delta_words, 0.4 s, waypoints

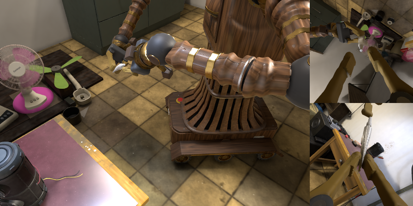R -144 480 693, 3 -6 -100, -80 -60 1, 4. L -80 394 595, -46 61 65, -21 64 -74, 27. Camera 1054, 0 69 73, 100 0 0

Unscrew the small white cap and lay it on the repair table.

R tipaway 0 close 4 L left 21 down 29 away 32 tipnear 1 tipright 1 close 6
